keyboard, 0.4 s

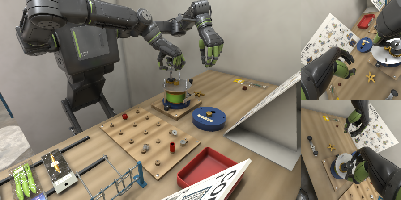R 70 253 674, 0 100 0, 97 0 -23, 14, tips 17 26 107, 17 66 108, 6 44 67, -10 41 60, -21 40 54. L 219 236 708, 1 100 1, -29 -1 96, 20, tips 15 -29 124, 24 -64 125, 6 -64 125, -10 -40 66, -21 -39 60. Base. Camera 408, -3 49 87, 100 7 0

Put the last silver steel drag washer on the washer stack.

R> f6 x2
